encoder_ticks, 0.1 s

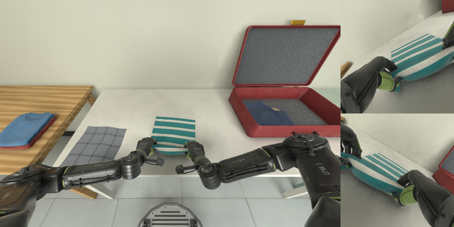R joints 64 39 -118 124 -14 -78 120, 400 -85 27, 32 20 -93, 94 -1 33, 10, tips 16 38 123, 21 62 125, 4 62 125, -13 59 122, -28 60 109. L joints 38 43 -83 122 -10 -68 94, 417 87 28, 26 -20 -94, -96 1 -27, 9, tips 16 -42 122, 22 -66 125, 4 -66 125, -13 -63 122, -28 -64 109. Torso joints 414. Base. Head 0 46. Camera 102 0 625, 70 0 -72, 0 -100 0
2773,2489,706,3456,1888,1163,3419,10,16,38,123,21,62,125,4,62,125,-13,59,122,-28,60,109,2485,2542,1100,3434,1934,1273,3117,9,16,-42,122,22,-66,125,4,-66,125,-13,-63,122,-28,-64,109,414,0,0,2048,2048,2570

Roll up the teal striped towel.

2823,2506,734,3471,2043,1220,3377,12,16,33,125,21,61,125,4,61,125,-13,61,121,-28,63,109,2539,2543,1107,3441,2084,1258,3081,0,18,-62,112,21,-50,120,4,-60,122,-13,-62,122,-28,-64,109,414,0,0,2048,2048,2569
